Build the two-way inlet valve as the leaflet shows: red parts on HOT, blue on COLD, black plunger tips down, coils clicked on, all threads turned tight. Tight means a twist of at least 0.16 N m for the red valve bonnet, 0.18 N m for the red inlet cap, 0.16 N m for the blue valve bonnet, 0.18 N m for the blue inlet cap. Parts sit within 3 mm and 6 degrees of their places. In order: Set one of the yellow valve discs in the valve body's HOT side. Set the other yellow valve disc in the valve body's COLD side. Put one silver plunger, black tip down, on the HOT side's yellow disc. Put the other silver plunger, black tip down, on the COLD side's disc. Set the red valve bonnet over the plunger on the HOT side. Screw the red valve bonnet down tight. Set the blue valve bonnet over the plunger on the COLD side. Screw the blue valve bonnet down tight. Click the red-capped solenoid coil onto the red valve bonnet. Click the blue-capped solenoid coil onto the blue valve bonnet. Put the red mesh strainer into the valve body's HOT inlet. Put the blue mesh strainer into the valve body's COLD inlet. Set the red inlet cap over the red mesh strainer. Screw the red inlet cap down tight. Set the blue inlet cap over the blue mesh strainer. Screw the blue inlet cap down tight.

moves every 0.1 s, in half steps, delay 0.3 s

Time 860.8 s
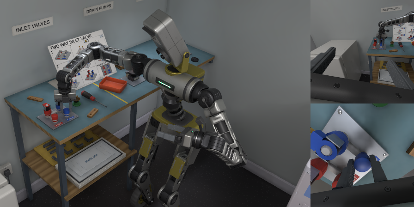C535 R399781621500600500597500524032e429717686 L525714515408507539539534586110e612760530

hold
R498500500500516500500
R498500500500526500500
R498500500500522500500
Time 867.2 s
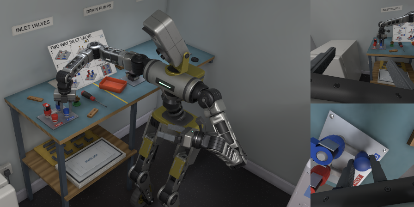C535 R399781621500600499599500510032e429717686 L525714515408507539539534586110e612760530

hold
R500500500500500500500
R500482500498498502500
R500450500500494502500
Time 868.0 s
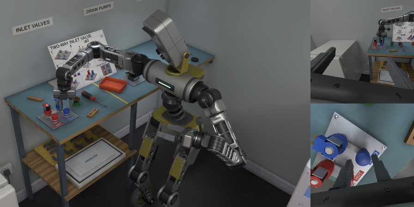C535 R399772621498600499599502516053e429716687 L525714515408507539539534586110e612760530

R500456502506414528500
R500458500510414529500
R500456500514416529500
R500456502519418531500
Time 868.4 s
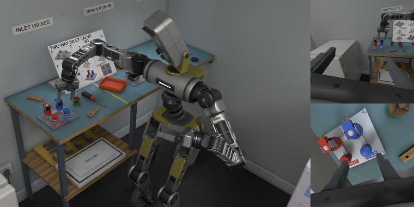C535 R399762621483598495576517563060e432715691 L525714515408507539539534586110e612760530

R500458502523420532500
R498458500525422532500
R500462500524434528500
R500470500520448522500
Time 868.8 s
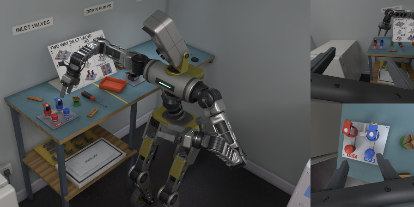C535 R399751621463592489513517598060e435713696 L525714515408507539539534586110e612760530

R500482500513466515500
hold
R500498500
R500500500500500500500
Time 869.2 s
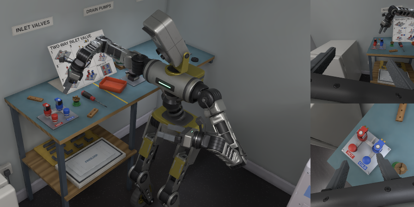C535 R399745621453587486474502597060e437713698 L525714515408507539539534586110e612760530

hold
hold
hold
hold
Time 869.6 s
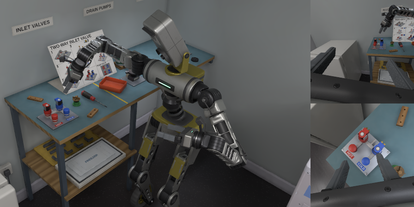C535 R399745621452586485471500596060e437713698 L525714515408507539539534586110e612760530

hold
hold
hold
hold
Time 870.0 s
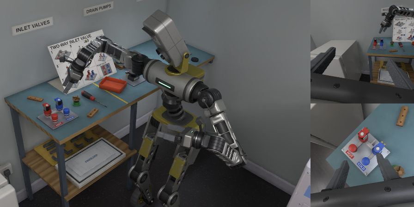C535 R399745621452587485471500596060e437713698 L525714515408507539539534586110e612760530

done
